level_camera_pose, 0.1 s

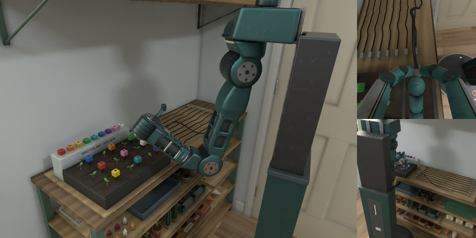R -60 498 917, 30 75 59, 41 45 -79, 15, tips 0 -12 154, 13 8 151, 18 -11 99. Base. Camera 1476, 1 41 91, 100 -3 0
R485625479530575559541545421015t500500500i500500500m500500500 B500500500

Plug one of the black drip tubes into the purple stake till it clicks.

R481622475541558571547553429000t500518491i477487484
